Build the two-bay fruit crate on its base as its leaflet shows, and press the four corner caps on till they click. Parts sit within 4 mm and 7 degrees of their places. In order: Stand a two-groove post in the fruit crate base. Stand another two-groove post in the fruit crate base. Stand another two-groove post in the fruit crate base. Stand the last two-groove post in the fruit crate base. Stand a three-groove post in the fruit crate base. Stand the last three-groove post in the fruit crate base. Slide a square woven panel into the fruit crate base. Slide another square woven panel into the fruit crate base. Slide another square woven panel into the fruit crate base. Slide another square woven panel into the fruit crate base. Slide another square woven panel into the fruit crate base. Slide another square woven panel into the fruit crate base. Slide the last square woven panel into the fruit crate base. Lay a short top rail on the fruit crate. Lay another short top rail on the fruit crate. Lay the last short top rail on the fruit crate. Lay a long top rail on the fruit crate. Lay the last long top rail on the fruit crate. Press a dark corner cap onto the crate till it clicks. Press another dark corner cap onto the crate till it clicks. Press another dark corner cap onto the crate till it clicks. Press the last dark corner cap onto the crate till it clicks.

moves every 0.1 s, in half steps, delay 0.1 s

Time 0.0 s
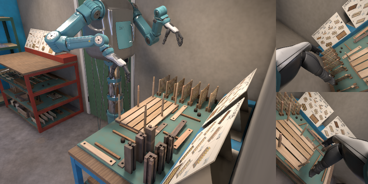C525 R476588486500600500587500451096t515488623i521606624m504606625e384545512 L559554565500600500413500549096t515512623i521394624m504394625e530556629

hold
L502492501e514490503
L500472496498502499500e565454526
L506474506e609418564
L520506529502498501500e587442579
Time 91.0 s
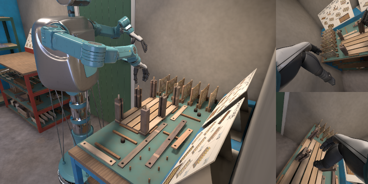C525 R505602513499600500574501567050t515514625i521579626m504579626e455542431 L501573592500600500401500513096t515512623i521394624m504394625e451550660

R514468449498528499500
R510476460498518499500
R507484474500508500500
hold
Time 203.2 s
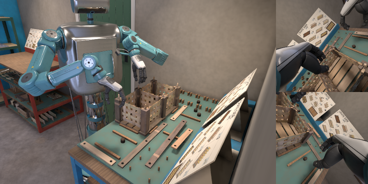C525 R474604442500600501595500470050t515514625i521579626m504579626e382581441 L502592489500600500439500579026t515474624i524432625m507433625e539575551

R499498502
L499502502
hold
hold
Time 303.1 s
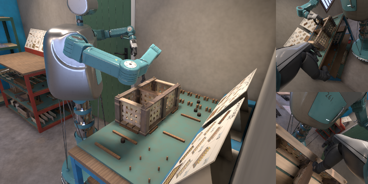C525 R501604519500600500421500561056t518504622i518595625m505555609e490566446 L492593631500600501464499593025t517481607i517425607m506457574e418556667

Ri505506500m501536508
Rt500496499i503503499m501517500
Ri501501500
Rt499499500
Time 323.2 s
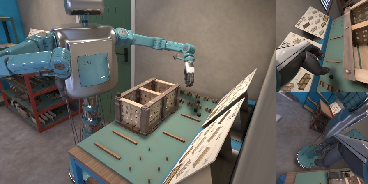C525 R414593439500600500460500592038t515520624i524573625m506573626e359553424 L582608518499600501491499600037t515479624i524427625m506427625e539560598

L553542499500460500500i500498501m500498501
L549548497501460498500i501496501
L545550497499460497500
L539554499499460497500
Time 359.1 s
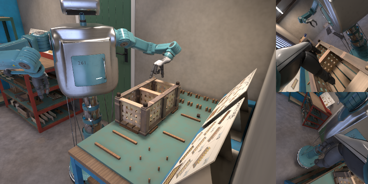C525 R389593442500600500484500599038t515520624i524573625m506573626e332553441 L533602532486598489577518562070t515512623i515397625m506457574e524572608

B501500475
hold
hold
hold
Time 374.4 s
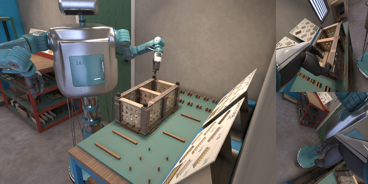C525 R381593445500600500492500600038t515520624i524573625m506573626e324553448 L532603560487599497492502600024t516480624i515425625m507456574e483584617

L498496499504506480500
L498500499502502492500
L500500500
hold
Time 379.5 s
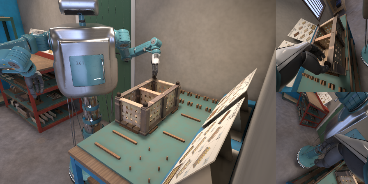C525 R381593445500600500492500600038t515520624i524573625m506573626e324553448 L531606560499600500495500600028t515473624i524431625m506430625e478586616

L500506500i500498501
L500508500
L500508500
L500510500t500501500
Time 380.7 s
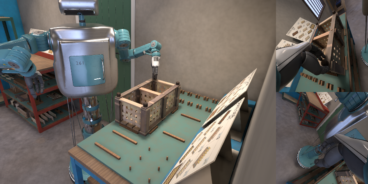C525 R381593445500600500492500600038t515520624i524573625m506573626e324553448 L531611559500600500495500600032t515477624i524430626m506430625e476588615

Li500506500m500505500
Lt500496500i500506500m500505500
Lt500496500i500506500m500505500
Lt500496500i500506500m500505500
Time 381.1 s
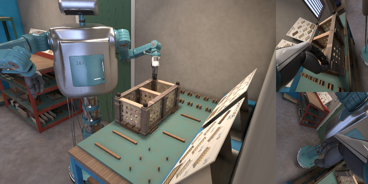C525 R381593445500600500492500600038t515520624i524573625m506573626e324553448 L531611559500600500495500600021t515472624i524436626m506435625e476588615

Lt499500500i500502500m500501500
Lt501487496i499507497m500506497
Lt503473490i497513495m499512494
Lt504465485i497517493m499516492
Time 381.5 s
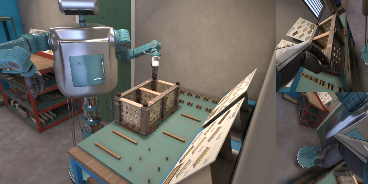C525 R381593445500600500492500600038t515520624i524573625m506573626e324553448 L531611559500600500495500600016t515470624i524440625m506438625e476588615

hold
Lt504467485i496518493m499517492
hold
hold
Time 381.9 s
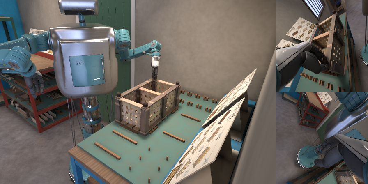C525 R381593445500600500492500600038t515520624i524573625m506573626e324553448 L531611560500600500495500600014t515468624i525441625m506438625e476588615

L500504500
L501508498
L501510498
L500512500
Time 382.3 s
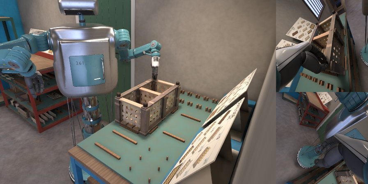C525 R381593445500600500492500600038t515520624i524573625m506573626e324553448 L531612559500600500495500600014t516468624i523440626m504439625e475588614

L502514501
hold
hold
Lt501468485m501515493
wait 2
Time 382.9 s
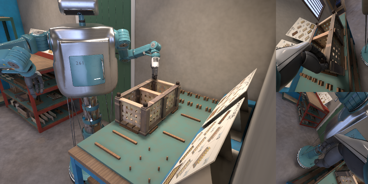C525 R381593445500600500492500600038t515520624i524573625m506573626e324553448 L531612559500600500495500600012t517468624i523441625m504440624e475588614

L502514501
L502518501
Lt499468485
Lt502467485
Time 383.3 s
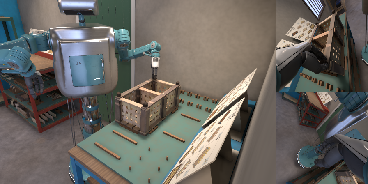C525 R381593445500600500492500600038t515520624i524573625m506573626e324553448 L531613559500600499495501600013t518468624i523442625m506440624e474589614

L504516502
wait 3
L504518502
hold
hold
L504510502
L504502502
L504496502
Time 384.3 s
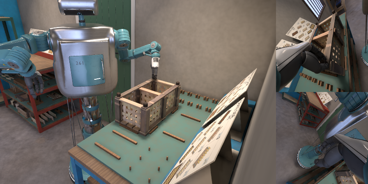C525 R381593445500600500492500600038t515520624i524573625m506573626e324553448 L531613559499600499495501600012t518468624i523442625m506440624e475589614

L502494501
L502494501
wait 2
Lt500483494i499509496m500508496
Lt500501500i500501500m500501500
Li500499500m500499500
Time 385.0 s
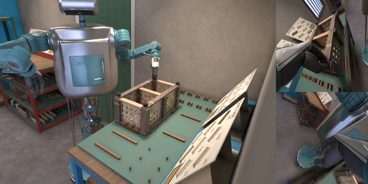C525 R381593445500600500492500600038t515520624i524573625m506573626e324553448 L531612559499600500495500600013t518468624i523441625m506439625e475588614

Lt500501500i499499500m500499500
Lt500501500i499498500m500498500
Lt500502499i499498499m500498499
Lt498506499i500491499m500493499
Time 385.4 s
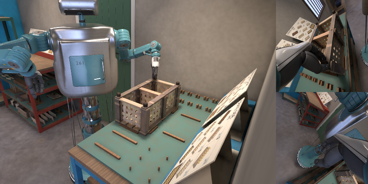C525 R381593445500600500492500600038t515520624i524573625m506573626e324553448 L531612559500600500495500600019t519471624i523438626m506437625e475588614

Lt497505500i501491499m500493500
Lt497503501i501494501m500496501
Li501499501
L500490500t499503500i500497500m500497500
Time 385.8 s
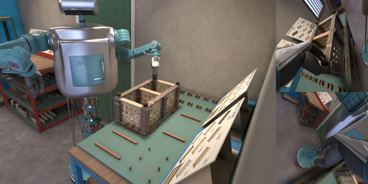C525 R381593445500600500492500600038t515520624i524573625m506573626e324553448 L531612559500600500495500600032t516477624i523429625m506430625e475588614

L500474500
L510454503
L526440507
L543434512t500505500i500495500m500495500
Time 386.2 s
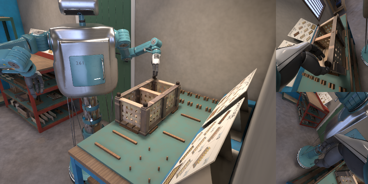C525 R381593445500600500492500600038t515520624i524573625m506573626e324553448 L533605560500600500495500600037t515479624i523427625m506427625e478586616

L555436516t500509500i500491500m500491500
L557442517
L551452514
L542464511
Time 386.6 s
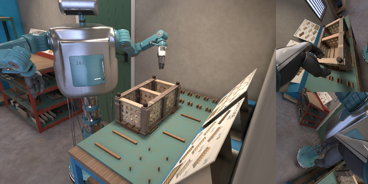C525 R381593445500600500492500600038t515520624i524573625m506573626e324553448 L543592563499600500495500600054t515487624i523419625m506419625e491578618

L534472509
L521482507
hold
hold
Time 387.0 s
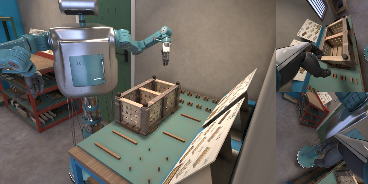C525 R381593445500600500492500600038t515520624i524573625m506573626e324553448 L549587565499600500495500600055t515488624i523418625m506418625e498574618

hold
hold
hold
hold
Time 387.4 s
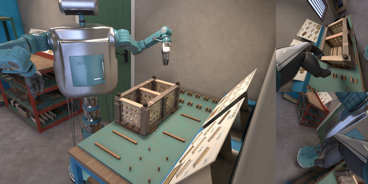C525 R381593445500600500492500600038t515520624i524573625m506573626e324553448 L549587565499600500495500600055t515488624i523418625m506418625e498574618

hold
hold
hold
hold
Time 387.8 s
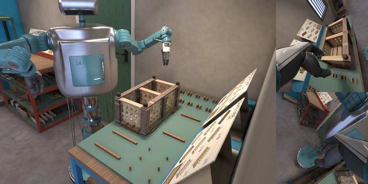C525 R381593445500600500492500600038t515520624i524573625m506573626e324553448 L549587565500600500495500600055t515488624i523418625m506418625e498574618

done
